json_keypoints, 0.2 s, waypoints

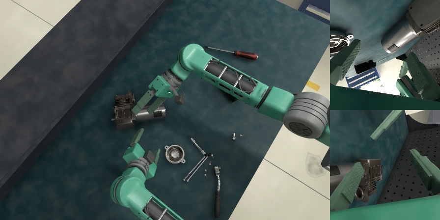R 639 0 164, 20 83 -51, 13 50 86, 90. L 571 65 93, 32 -70 -63, 81 -14 57, 90. Base. Camera 354 202 1033, 24 -27 -93, -79 -61 -3
{"right": {"points": [614.6, -100.2, 226.0, 631.6, -27.4, 117.1, 646.0, 27.2, 211.5]}, "left": {"points": [531.9, 149.3, 168.7, 615.3, 57.1, 124.1, 526.2, 73.0, 61.1]}, "base": [0.0, 0.0, 0.000]}

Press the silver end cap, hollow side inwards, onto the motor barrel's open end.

{"right": {"points": [604.9, -113.5, 222.7, 609.8, -25.1, 124.8, 639.7, 13.8, 223.2]}, "left": {"points": [520.0, 139.1, 179.7, 591.1, 41.0, 127.2, 511.4, 80.2, 61.8]}, "base": [-0.1, 0.5, 0.000]}
